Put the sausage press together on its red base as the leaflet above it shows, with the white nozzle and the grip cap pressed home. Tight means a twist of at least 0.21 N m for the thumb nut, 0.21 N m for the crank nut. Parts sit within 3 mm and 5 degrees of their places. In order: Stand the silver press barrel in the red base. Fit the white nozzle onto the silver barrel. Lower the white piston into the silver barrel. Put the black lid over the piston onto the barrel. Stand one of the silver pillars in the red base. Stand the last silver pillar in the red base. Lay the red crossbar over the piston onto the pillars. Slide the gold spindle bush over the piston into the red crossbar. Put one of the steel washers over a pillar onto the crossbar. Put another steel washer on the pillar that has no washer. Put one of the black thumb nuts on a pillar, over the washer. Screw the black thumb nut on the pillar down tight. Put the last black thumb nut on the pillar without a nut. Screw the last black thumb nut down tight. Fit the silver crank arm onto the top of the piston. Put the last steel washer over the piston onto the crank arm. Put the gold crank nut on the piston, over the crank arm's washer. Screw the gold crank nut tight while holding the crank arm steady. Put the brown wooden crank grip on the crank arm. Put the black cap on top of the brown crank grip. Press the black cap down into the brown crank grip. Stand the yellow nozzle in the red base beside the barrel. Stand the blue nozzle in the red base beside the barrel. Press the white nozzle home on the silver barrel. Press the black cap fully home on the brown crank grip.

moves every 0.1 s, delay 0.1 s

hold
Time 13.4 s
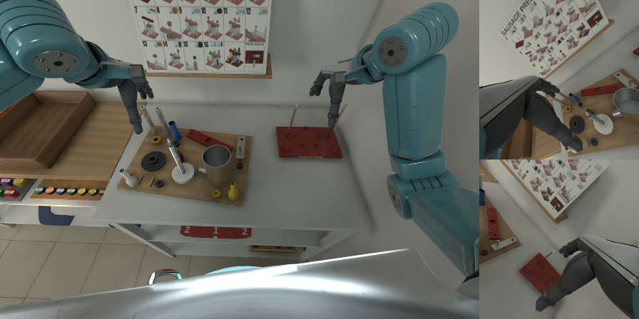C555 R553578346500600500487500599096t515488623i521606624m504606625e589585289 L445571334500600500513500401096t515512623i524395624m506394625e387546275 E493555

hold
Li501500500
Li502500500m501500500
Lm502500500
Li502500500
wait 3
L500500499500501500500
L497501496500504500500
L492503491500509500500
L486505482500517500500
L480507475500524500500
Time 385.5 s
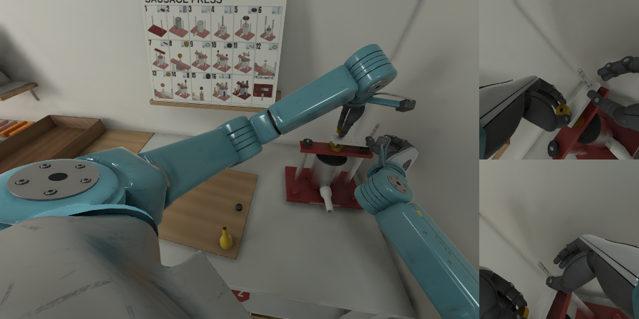C542 R594576353500517599600500500031t515524625i521569626m504570625e580579236 L574576365503600504463505407021t516470624i524435625m506434625e499563332 E547542

L500498500500490500500
L500498500
hold
hold
hold
L500501500500502500500
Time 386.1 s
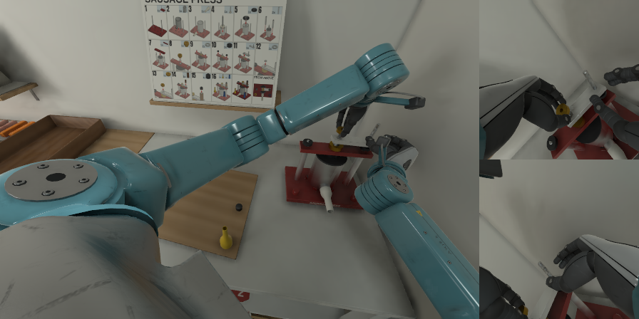C542 R594576353500517599600500500031t515524625i521569626m504570625e580579236 L574576365502600504474504404021t516470624i524435625m506434625e502562330 E547542

L500501500500506500500t500484495m500510496
L500502500500511499500
L500503500500514499500e486503508
L499503500500513500500
L499503501500510500500
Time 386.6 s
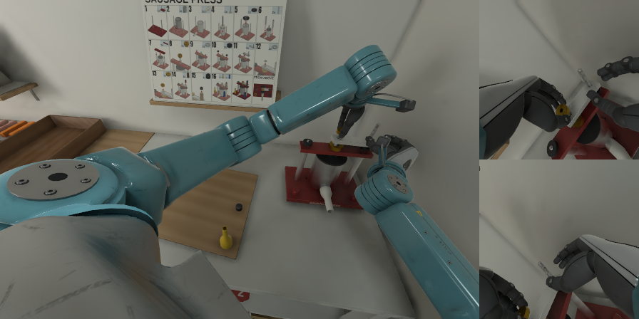C542 R594576353500517599600500500031t515524625i521569626m504570625e580579236 L574577365503600504458505409021t515471624i524436625m506434625e498563332 E547542

hold
hold
hold
L501503501498500502500t501485496i498507498m500509497
L501505502496503504500t501486496i498506498m500508497
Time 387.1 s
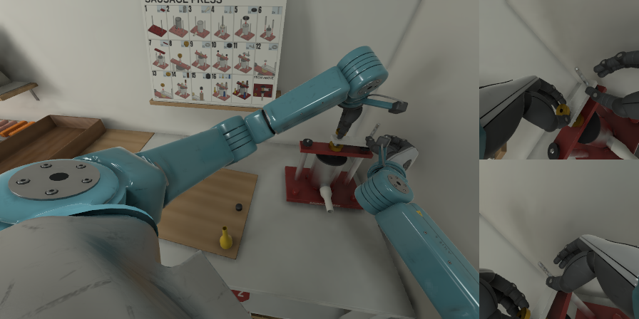C542 R594576353500517599600500500031t515524625i521569626m504570625e580579236 L574577365503600503452505412021t515471624i524436625m507434625e496564333 E547542

L501504502497520503500t501487496
L500502501499539501500i499505498
L499502501500548500500t501487497i500504499m499506498
L499502501500550500500t501487497
L500501501500550500500t500488497
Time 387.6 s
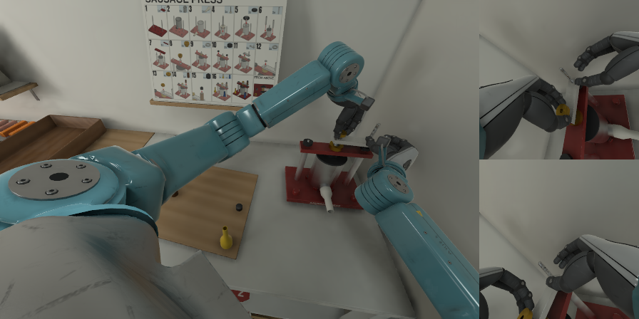C542 R594576353500517599600500500031t515524625i521569626m504570625e580579236 L574578365499600500413500451021t516472624i524436625m506435624e492563336 E547542

L500502501500546499500t500491498i499503500m500504499
L501501501500530499500t500497500i500501500m500502500
L501501500500513500500t500501500i500499500m500499500
Lt499501500
L500502500t499501500i500498500m500497500
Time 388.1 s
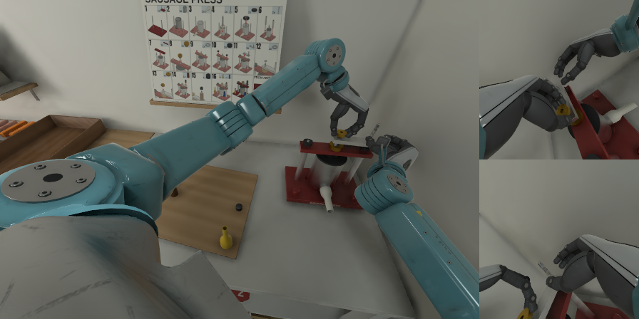C542 R594576353500517599600500500031t515524625i521569626m504570625e580579236 L574578365500600500400500503024t517474625i524435625m506435625e493558337 E547542

Lt499502500i500497500m500497500
Lt499506499i500494500m500494500
Lt499506499
Li500496500m500496500
R501501500t500504500i500496500m500497500 L500500500500495500500t499501500i500497500
